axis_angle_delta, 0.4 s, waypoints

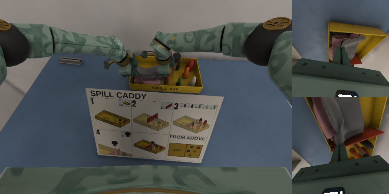R 565 -95 103, 21 -17 -96, 97 -7 23, 3. L 571 46 95, 20 -37 -91, 97 -8 24, 3. Base. Head 0 57. Camera 110 0 595, 54 0 -84, 0 -100 0

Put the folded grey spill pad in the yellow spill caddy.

right position: -0.3 -0.1 -1.2; rotation: 0.02 1.00 -0.01 1.8; gripper: 0.5
left position: -0.3 0.0 -1.1; rotation: 0.32 0.95 -0.03 1.6; gripper: 0.5
